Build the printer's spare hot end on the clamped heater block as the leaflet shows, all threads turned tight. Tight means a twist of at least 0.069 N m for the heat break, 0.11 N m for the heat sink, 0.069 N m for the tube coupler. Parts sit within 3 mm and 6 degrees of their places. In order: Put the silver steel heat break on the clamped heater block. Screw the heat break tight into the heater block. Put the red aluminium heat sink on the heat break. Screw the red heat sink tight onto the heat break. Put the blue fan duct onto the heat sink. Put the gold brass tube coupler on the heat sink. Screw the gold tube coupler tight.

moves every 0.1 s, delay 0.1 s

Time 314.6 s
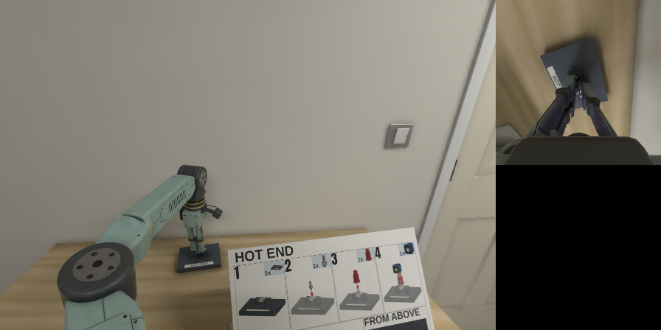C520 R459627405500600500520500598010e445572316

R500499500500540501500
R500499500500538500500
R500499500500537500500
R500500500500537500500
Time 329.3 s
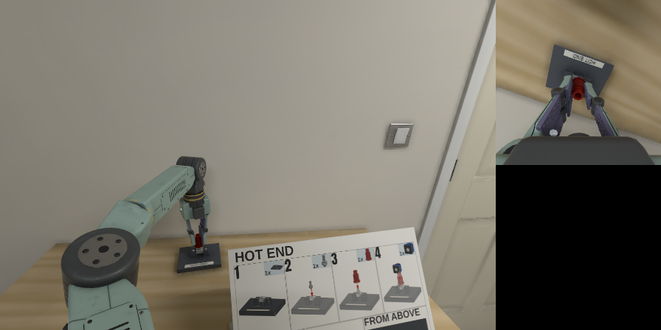C520 R459620405500600500409500459020e448565316

R500502500500555500500
R500502500500556500500
R500502500500556500500
R500502500500554500500
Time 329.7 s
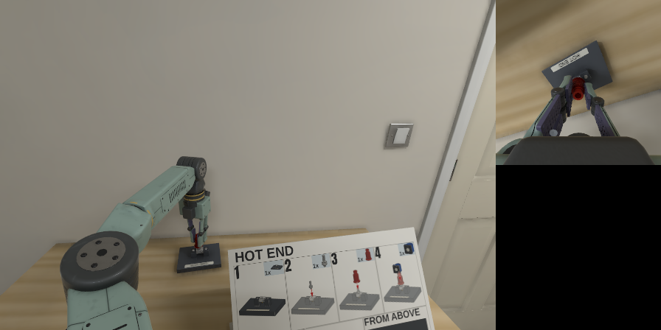C520 R459620405500600500408500539020e447567316

R500502500500555500500
R500502500500554500500
R500502500500554500500
R500502500500555500500
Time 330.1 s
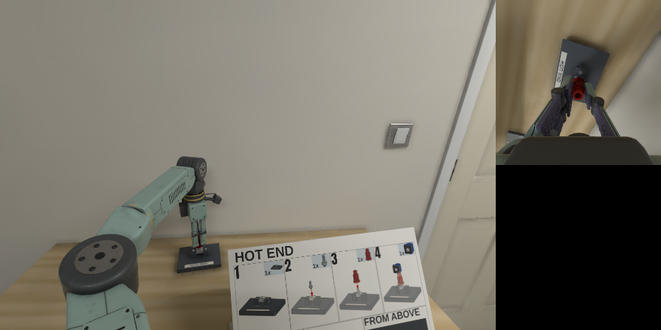C520 R459620405500600500464500593020e447568316

R500502500500556500500
R500502500500554500500
R500502500500554500500
R500502500500556500500
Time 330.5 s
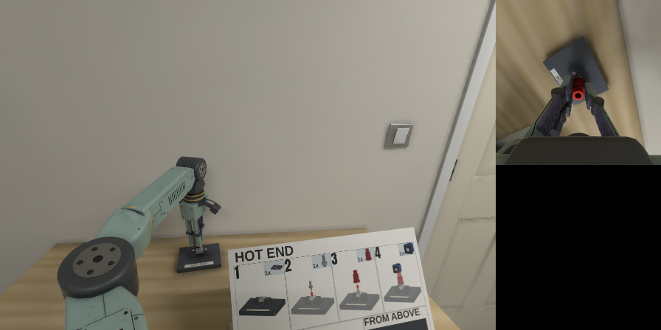C520 R459620405500600500541500591020e446569316

R500502500500555500500
R500502500500554500500
R500502500500551500500
R500502500500533500500
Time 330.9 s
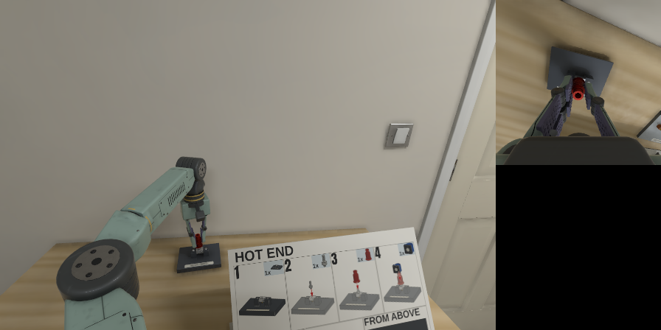C520 R459620405500600500594500533020e446570316

R500502500500513500500
hold
hold
R500502500500500500512
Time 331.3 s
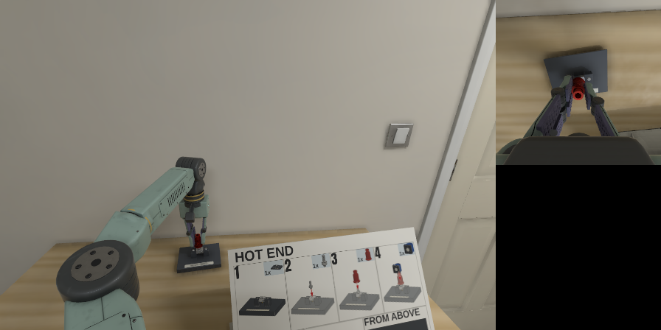C520 R459620405500600500600500504020e446571316

hold
hold
hold
hold
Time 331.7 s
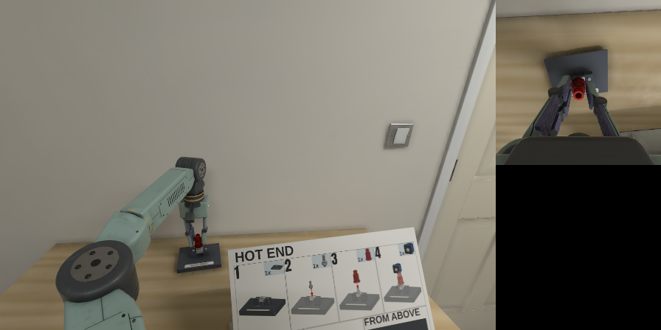C520 R459620405500600500600500504031e446571316

hold
R500499500500497500500
R500500500500478500500
R500500500500457500500
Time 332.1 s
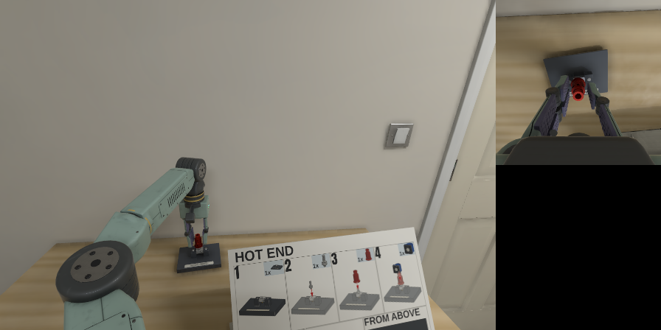C520 R459620405500600500600500506032e446571316

R500500500500446500500
R500500501500444500500
R500500501500445500500
R500499500500445500500
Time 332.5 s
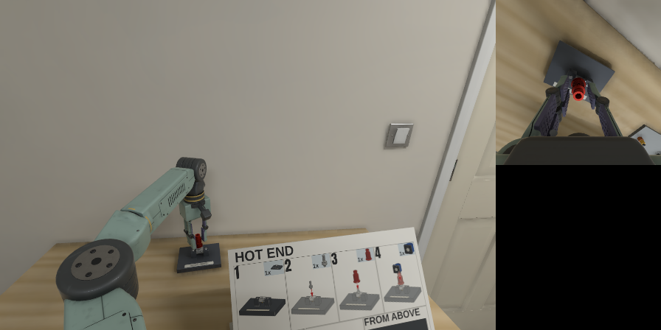C520 R459620405500600500571500570032e446570316

R500499500500445500500
R500500500500444500500
R500500500500445500500
R500500500500444500500
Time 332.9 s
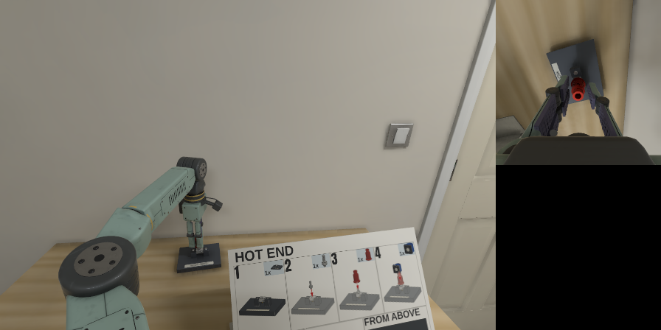C520 R459620405499600500498500600032e447569316

R500500500500445500500
R500500500500445500500
R499500500500445500500
R499500500500445500500
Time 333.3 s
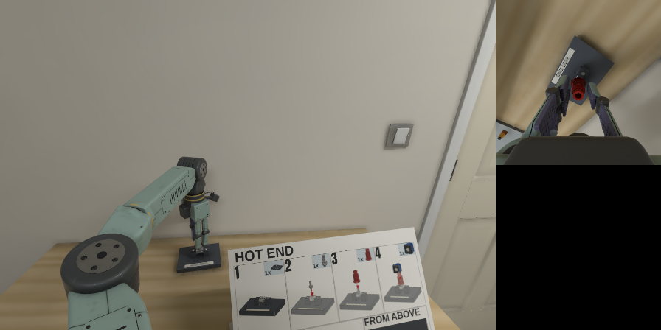C520 R459620405500600499425500566032e447568316

R500500499500445500500
R500499500500446500500
R499499500500445500500
R500500500500445500500
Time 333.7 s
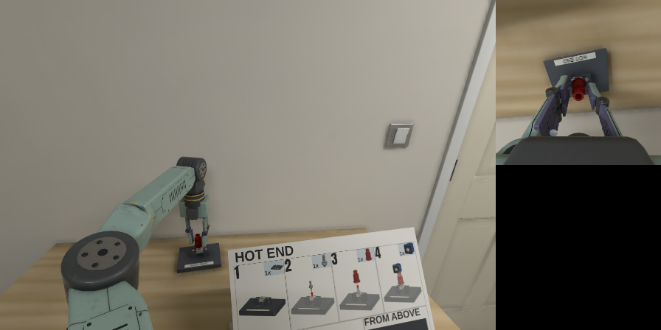C520 R459620405500600499400500490032e448566316

R500500499500445500500
R500500500500445500500
R500500500500445500500
R501500500500446500500
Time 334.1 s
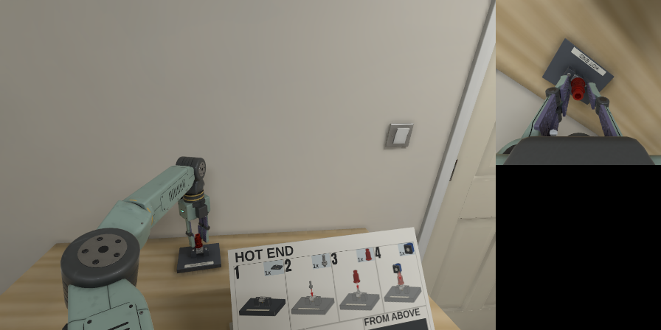C520 R459620405500600499440500420032e448565316

R500499500500444500500
R500500500500445500500
R500500500500444500500
R500500500500446500500
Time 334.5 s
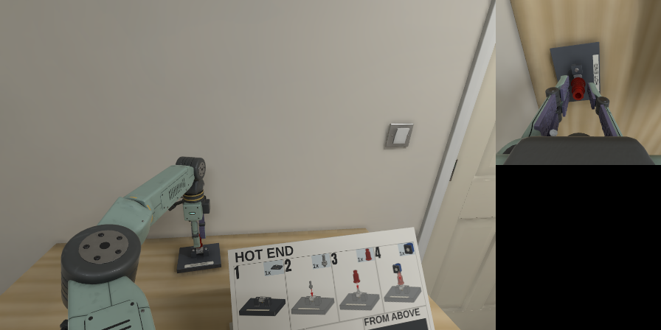C520 R459620405501600500517500401032e448563315

R500499500500446500500
R501500500500449500468
R500500500500467500500
R500500500500487500500
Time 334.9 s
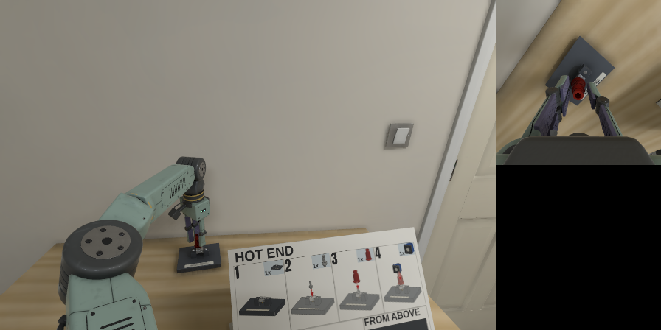C520 R459620405500600500581500442032e449560315

hold
hold
hold
hold
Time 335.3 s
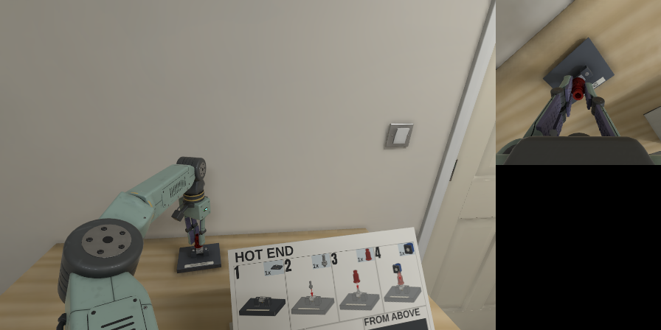C520 R459620405500600500588500452021e449560315

R500500500500523500500
R500500500500546500500
R500500500500555500500
R500500500500555500500
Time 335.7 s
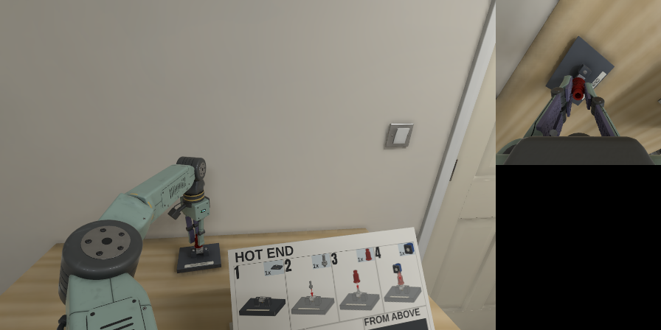C520 R459620405500600500567500426020e449561315

R500500500500557500500
R500500500500556500500
R500500500500556500500
R500500500500556500500
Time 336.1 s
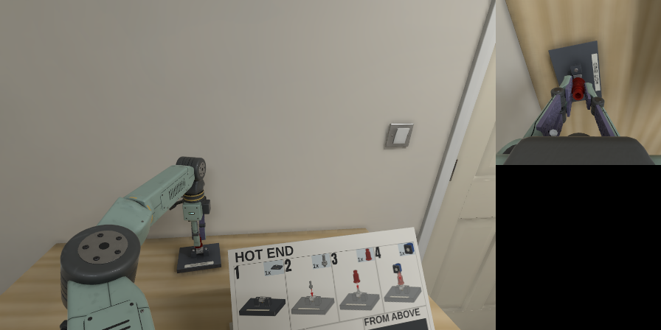C520 R459620405500600500491500400020e448563315

R500500500500556500500
R500500500500557500500
R500500500500556500500
R500500500500556500500
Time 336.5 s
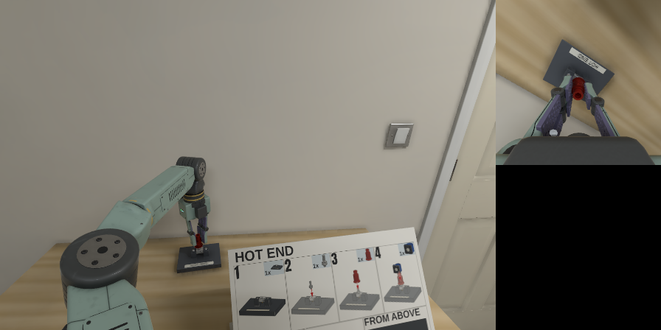C520 R459620405500600500420500441020e447565316

R500500500500556500500
R500500500500556500500
R500500500500556500500
R500500500500555500500
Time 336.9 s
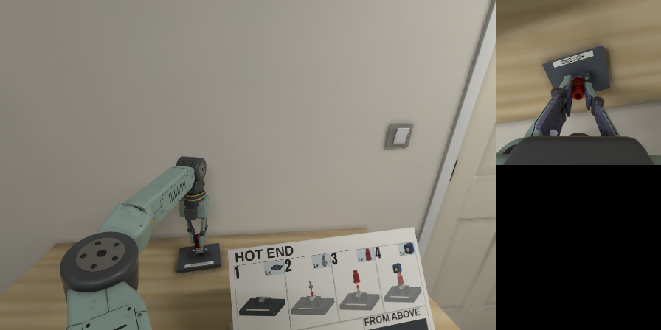C520 R459620405500600500402500520020e447567316

R500500500500556500500
R500500500500555500500
R500500500500556500500
R500500500500557500500
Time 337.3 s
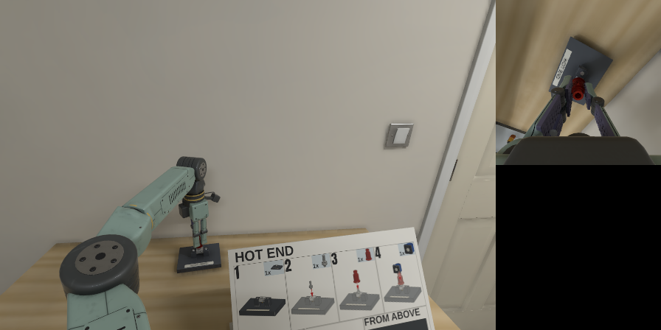C520 R459620405500600500448500585020e447568316

R500500500500557500500
R500500500500557500500
R500500500500555500500
R500500500501555500500
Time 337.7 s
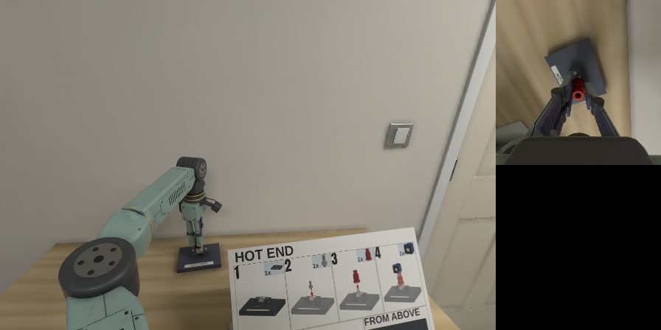C520 R459620405500600500530500596020e446570316

R500500500501555500500
R500500500500555500500
R500500500500548500500
R500500500500538500500
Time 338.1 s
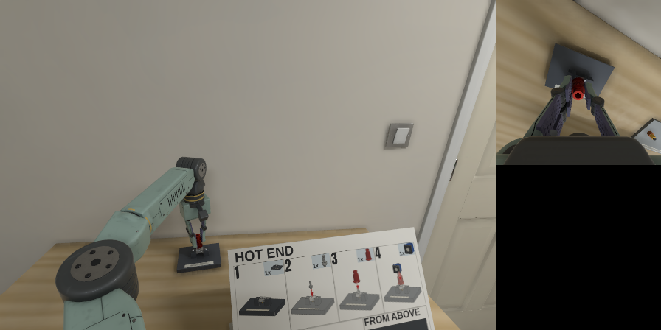C520 R459620405500600500590500544020e446571316

R500500500500524500500
R500500500500512500512
R500500500500505500500
hold
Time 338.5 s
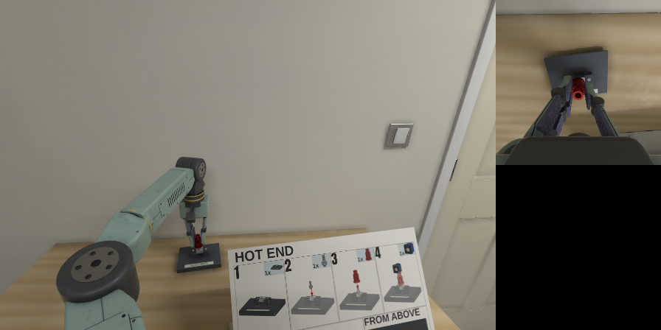C520 R459620405500600500600500506020e446571316

hold
hold
hold
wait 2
R500500500500478500500
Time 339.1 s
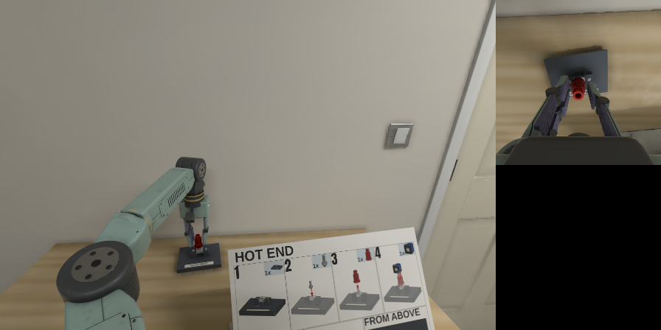C520 R459620405500600500600500505032e446571316

R500500500500455500500
R500500500500446500500
R500500500500445500500
R500500501500445500500
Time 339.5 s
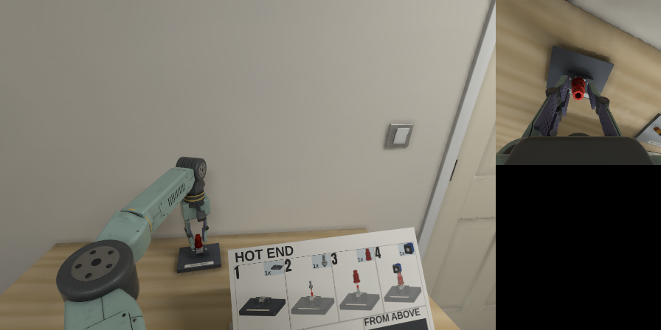C520 R459620405500600500584500555032e446571316

R500500501500444500500
R500500500500445500500
R500500500500444500500
R500500500500446500500
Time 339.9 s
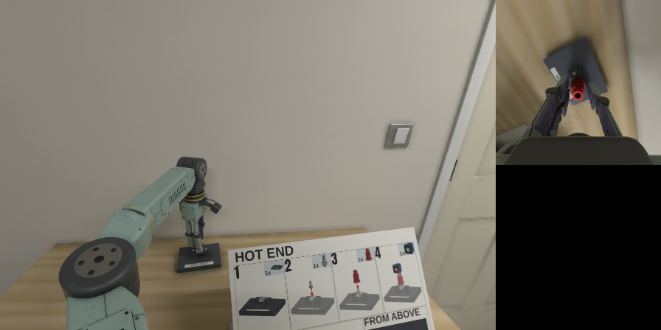C520 R459620405499600500517500599032e447569316

R500500500500445500500
R499500500500445500500
R499500500500446500500
R500500499500445500500
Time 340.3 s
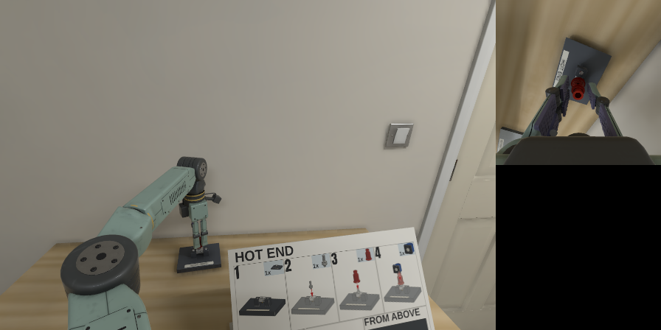C520 R459620405500600500440500580032e447568316

R500500499500445500500
R499500500500444500500
R499500500500445500500
R501500500500446500500
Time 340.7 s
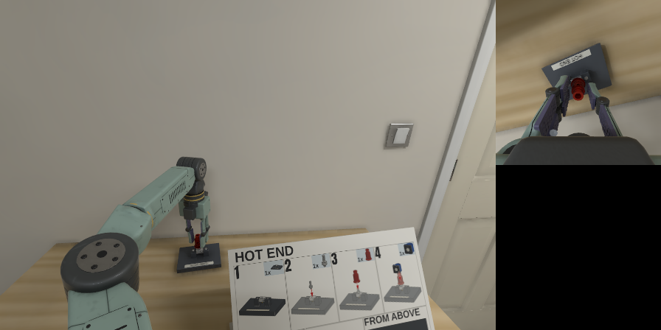C520 R459620405500600499400500510032e447567316

R500499500500444500500
R500499500500444500500
R500500500500444500500
R500500500500444500500
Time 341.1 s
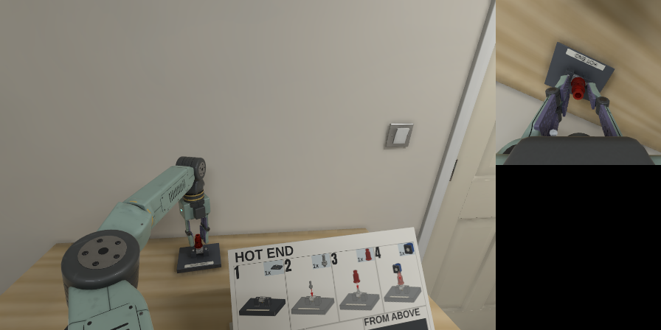C520 R459620405500600499424500435032e448566316

R500500500500445500500
R500500500500445500500e501492497
R500500500500446500500
R501500500500446500500
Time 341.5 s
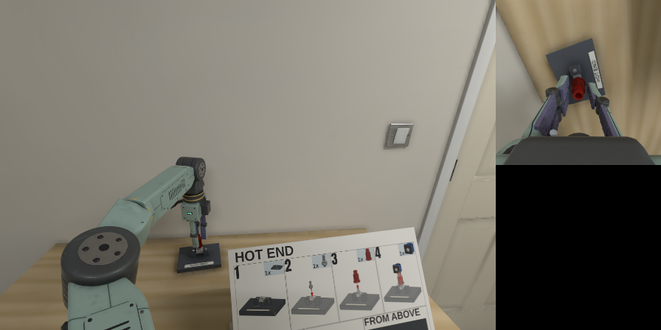C520 R459620405501600500497500400032e448563315

R501500500500446500500
R500500500500445500500
R500500500500449499468
R500500500500468500500
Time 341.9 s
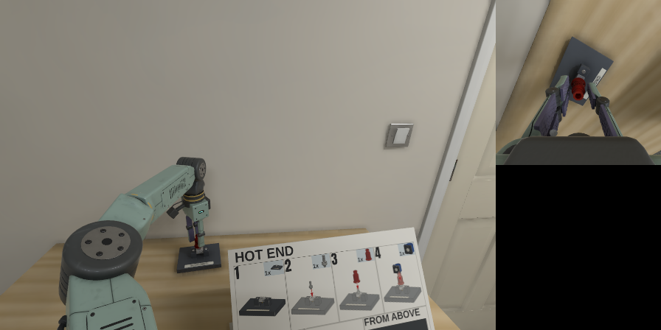C520 R459620405500600500571500429032e449561315

R500500500500487500500
hold
hold
hold
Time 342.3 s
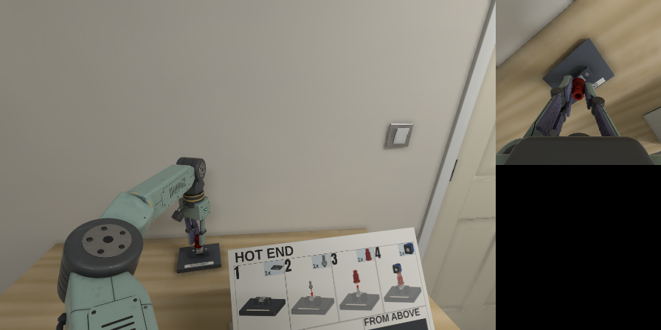C520 R459620405500600500588500453021e449560315

hold
R500500500500523500500
R500500500500546500500
R500500500500555500500
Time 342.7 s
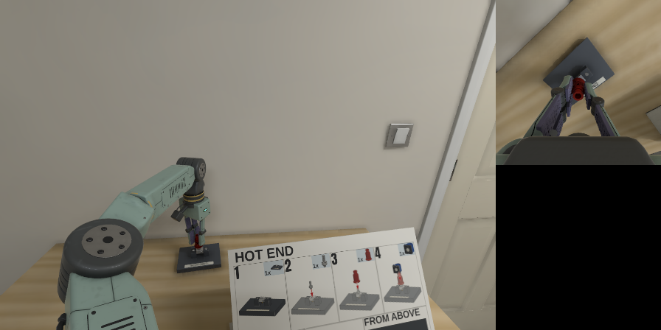C520 R459620405500600500581500441020e449560315

R500500500500556500500
R499500500500556500500
R499500500500555500500
R499500500500557500500
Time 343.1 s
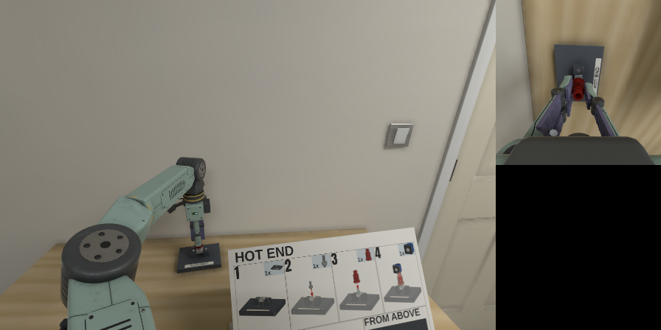C520 R459620405501600500512500401020e448563315

R500500500500556500500
R500500500500556500500
R500500500500557500500
R500500501500557500500
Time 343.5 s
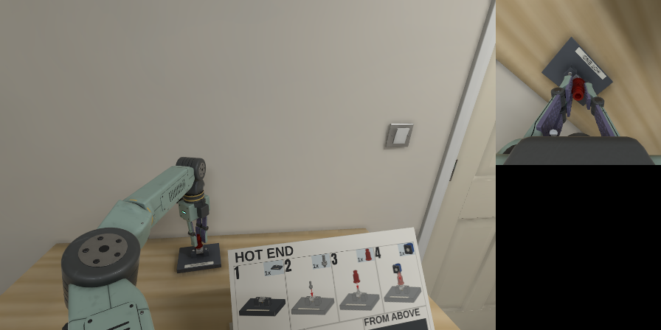C520 R459620405501600499435500424020e448565316

R500500501500557500500
R500500501501556500500
R500500500501556500500
R500500501500556500500
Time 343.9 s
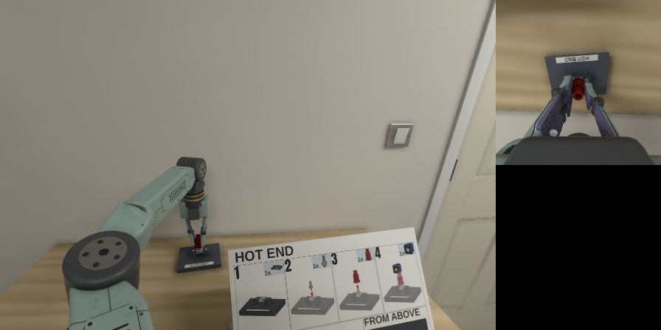C520 R459620405500600499400500498020e447567316

R500500501500557500500
R500500501500556500500
R500500500501556500500
R500500500501556500500
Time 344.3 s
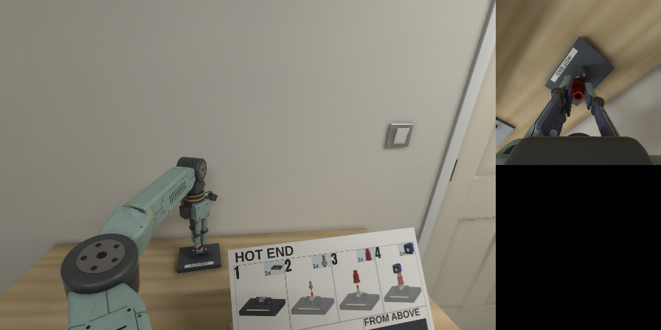C520 R459620405499600499431500573020e447568316

R500500500500557500500
R500500500500557500500
R501500500500555500500
R501500500500556500500
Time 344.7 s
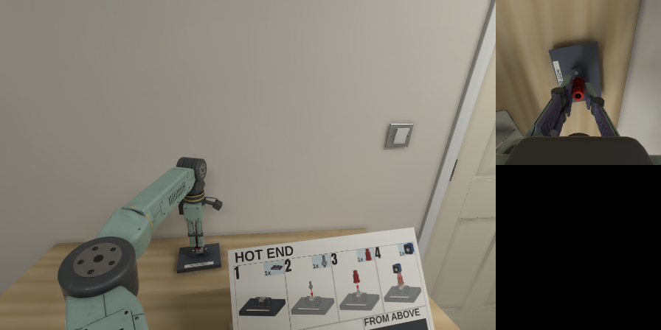C520 R459620405500600500508500600020e446569316

R500500500500556500500
R500500500500556500500
R500500500500555500500
R500500500500548500500
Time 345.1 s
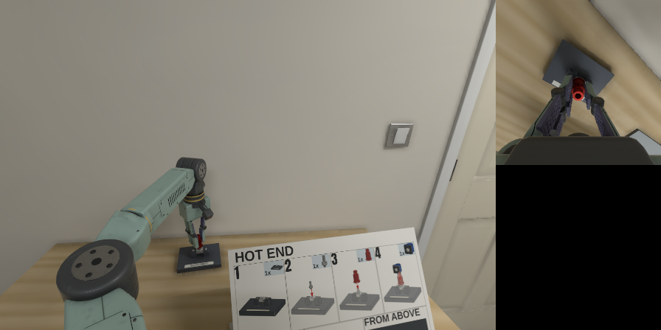C520 R459620405500600501579500561020e446570316

R500500500500539500500
R500500500500525500500
R500500500500512500512
R500500500500505500500
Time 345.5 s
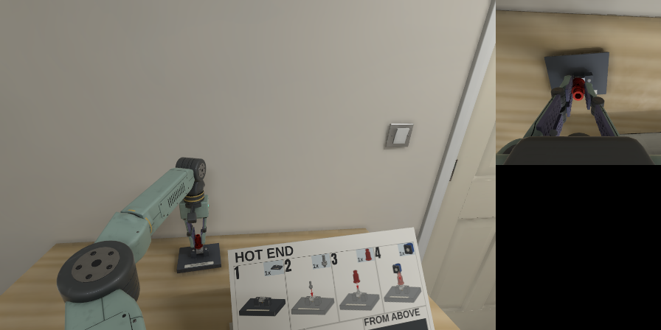C520 R459621405500600500600500509020e446571316

R500500500500502500500
hold
hold
hold
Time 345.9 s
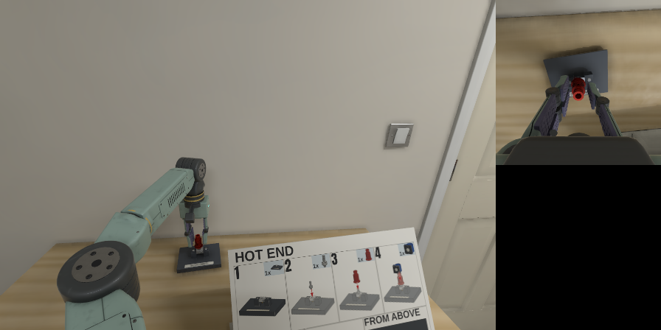C520 R459620405500600500600500504032e446571316

hold
R500500500500477500500
R500500500500454500500
R500500500500446500500
R500500500500446500500
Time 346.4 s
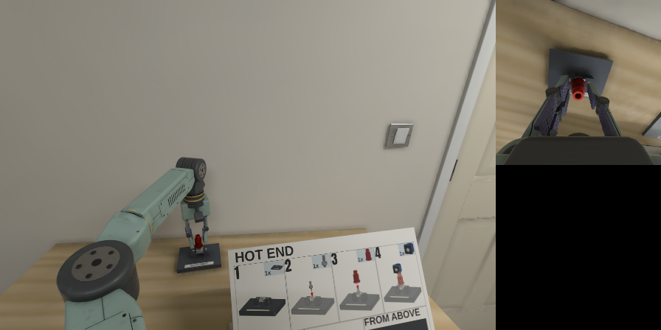C520 R459620405500600501589500545032e446571316

R500500500500445500500
R500500500500444500500
R500500500500445500500
R500500500500444500500
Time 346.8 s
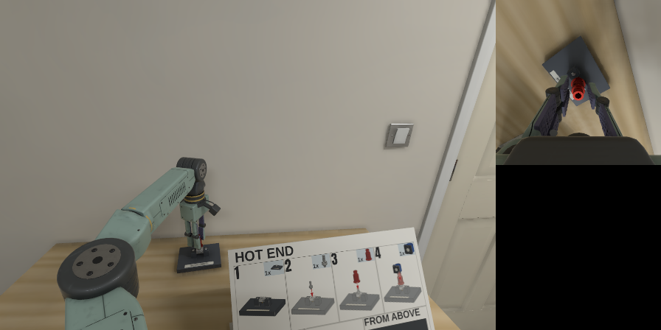C520 R459621405500600500528500596032e446570316

R500500500500445500500
R500499500500444500500
R499499500500445500500
R499500500500444500500
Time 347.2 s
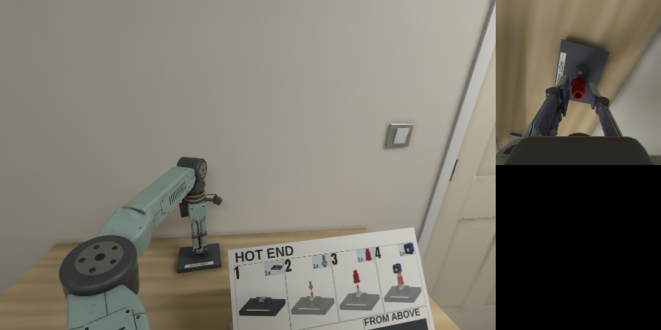C520 R459620405499600500448500586032e447569316

R500501500500445500500
R500500500500445500500
R500500500500445500500
R500500500500446500500
